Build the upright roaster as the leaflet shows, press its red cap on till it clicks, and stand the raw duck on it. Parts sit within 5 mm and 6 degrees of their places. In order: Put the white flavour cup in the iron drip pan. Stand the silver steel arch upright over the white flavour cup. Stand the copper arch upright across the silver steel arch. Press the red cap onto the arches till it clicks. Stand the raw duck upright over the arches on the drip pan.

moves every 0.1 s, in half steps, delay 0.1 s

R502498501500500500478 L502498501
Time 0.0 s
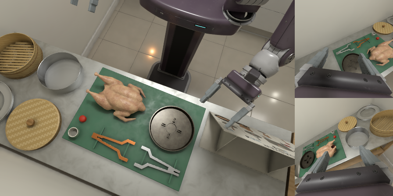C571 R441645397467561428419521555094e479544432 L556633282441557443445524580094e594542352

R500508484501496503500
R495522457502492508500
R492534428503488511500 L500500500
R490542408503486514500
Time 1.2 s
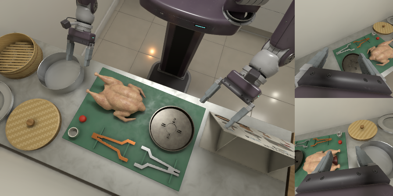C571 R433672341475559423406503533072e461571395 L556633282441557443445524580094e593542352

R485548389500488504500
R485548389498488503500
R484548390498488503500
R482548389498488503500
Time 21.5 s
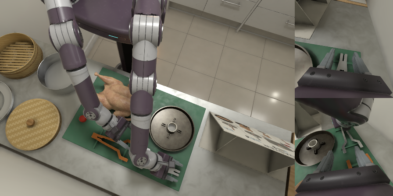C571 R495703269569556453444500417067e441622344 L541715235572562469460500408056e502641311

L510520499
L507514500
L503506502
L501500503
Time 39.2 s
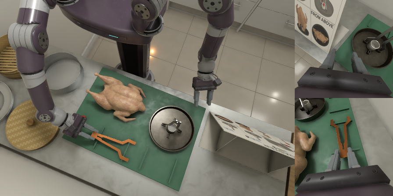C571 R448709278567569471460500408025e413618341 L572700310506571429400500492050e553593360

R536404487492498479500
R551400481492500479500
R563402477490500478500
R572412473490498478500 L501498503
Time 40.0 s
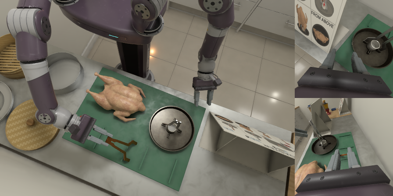C571 R474676267583544465461500408025e423608341 L572700310506571429400500492050e553593360

R543478484495500490500
R517490494
hold
R498498503
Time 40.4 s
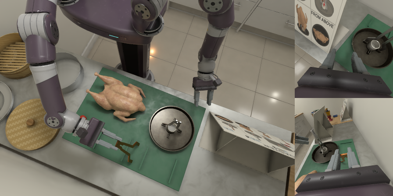C571 R480674264585540464461500408025e426610341 L572700310506571429400500492050e553593360

hold
hold
hold
R498468503500500500490 L499498502500500500540
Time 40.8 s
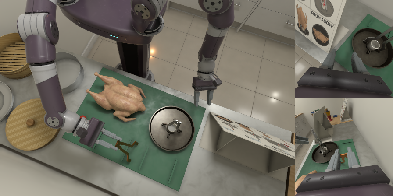C571 R480674264585540464461500408025e426610341 L572700310506571429400500492050e553593360

R504442509498500503500 L499498502500500500540
R526438534499496518500 L498496503500500500527
R551450563500492531500
R571458580501490533500
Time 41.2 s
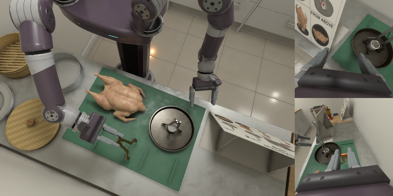C571 R485663270580549466463495407025e430594346 L572700310506571430400500492093e553592360

R580466585502488532500
R584468585503488530500
R584466581502488527500
R589460574502490524500
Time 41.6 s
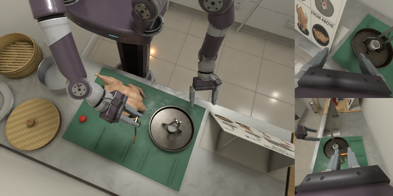C571 R503657287569567473472489404025e442579357 L572700310506571430400500492093e553592359

R590456568503492523500
R593446558503494518500
R595438543503498511500
R592426518503504502500 L499498502
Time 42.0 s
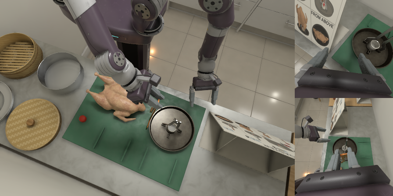C571 R522647299560577477478488403025e453573365 L572700310506571430400500492093e553592359

R584420492504510493500
R569420460508520479500
R551434435509526470500
R527496444505520475500
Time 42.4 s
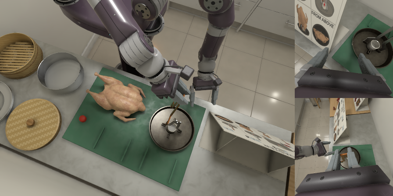C571 R538631292565571474465497406025e460580363 L572700310506571430400500492093e553592359

R508560467502512485500
R498588487
R497586498
R496574502
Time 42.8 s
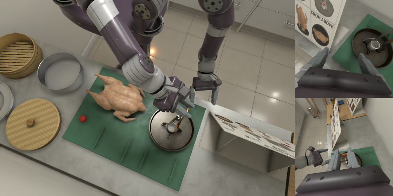C571 R540646287568567471460501408025e461589359 L572700310506571430400500492093e553592359

R495556504
R493532503
hold
hold
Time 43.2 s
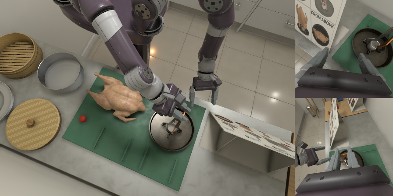C571 R539654287568567471460501408025e462592358 L572700310506571430400500492093e553592359

hold
hold
R498498503
hold
hold
R497498505
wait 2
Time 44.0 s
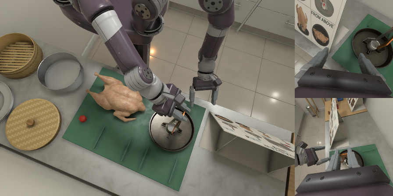C571 R539654287568567471460501408025e462592358 L572700310506571430400500492093e553592359

hold
R492508502497498498500
R487520502
R489530503497498498500
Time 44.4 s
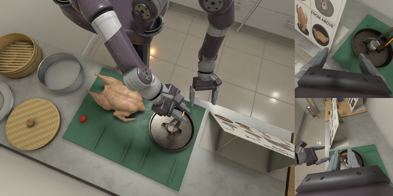C571 R538656287569566471461500408025e461592357 L572700310506571430400500492093e553592359

R493534503
R496528502500500500500
R498520503
R498508503
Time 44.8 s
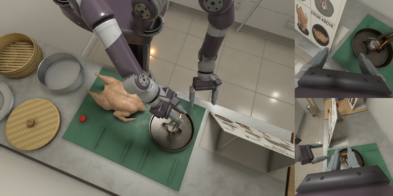C571 R538663287569566470461499408025e462595356 L572700310506571430400500492093e553592359

hold
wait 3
R496498502
R495502501501502498500
R495508501
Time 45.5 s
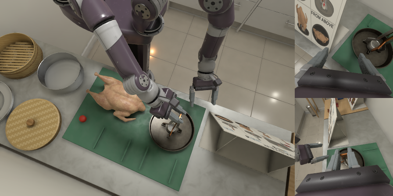C571 R538664287569566470461499408025e462596356 L572700310506571430400500492093e553592359

R496514502
R498514503
R498512503
R498508503
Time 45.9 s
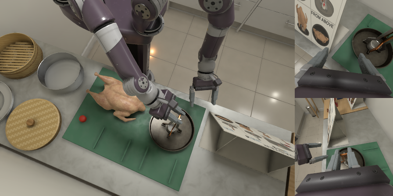C571 R538667287569566470460500408025e462598356 L572700310506571430400500492093e553592359

R498506503
R498504503
R496504502
hold
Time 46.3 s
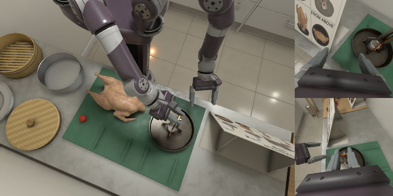C571 R538669287569566470461500408025e462599355 L572700310506571430400500492093e553592359

hold
R498498503
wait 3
R498502503
R498508503
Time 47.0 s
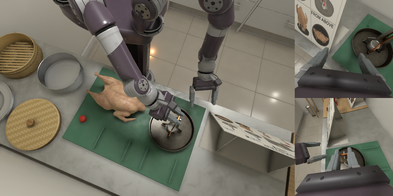C571 R538669287569566470461500408025e462600355 L572700310506571430400500492093e553592359

R498510503
R498508503
R498504503
R495502504
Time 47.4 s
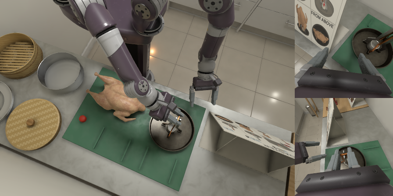C571 R538671287569566470461500408025e462601355 L572700310506571430400500492093e553592359

hold
R498504503
hold
hold
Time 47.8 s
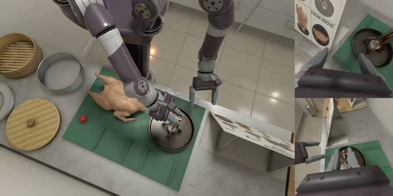C571 R538671287570565470460500408025e462601355 L572700310506571430400500492093e553592359

R498504503499500502533
hold
hold
hold
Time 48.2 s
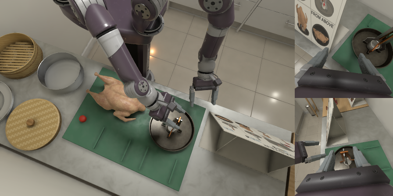C571 R538672287569566470461500408058e463602355 L572700310506571430400500492093e553592359

R494492506
R478474513
R456458518
R423474519501500503500
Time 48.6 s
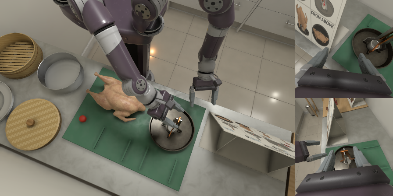C571 R533668288569566470460499408058e460595356 L572700310506571430400500492093e553592359

R397504520502500508500
R381526520504500509500
R375536518502502508500
R373540517502506508500
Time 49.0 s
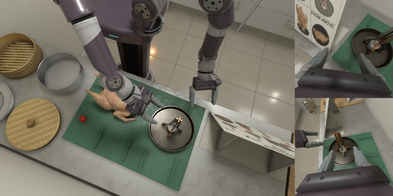C571 R510671292566569469459498409058e449586357 L572700310506571430400500492093e553592359

R375540518503508507500
R375542518503508507500
R373542517503510507500
R373542517504510505500
